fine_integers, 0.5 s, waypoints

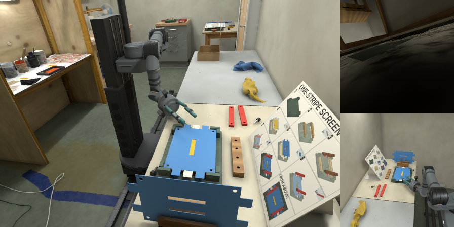R 465 -476 62, 70 -71 -7, 61 65 -45, 58. Base. Camera 586 -1234 572, -22 83 -52, 97 22 -7
46467,-47553,6188,2815,17101,-9444,5820,0,0,0

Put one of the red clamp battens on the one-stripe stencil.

45563,-46668,6189,2813,17085,-9437,6084,-1,-17,0
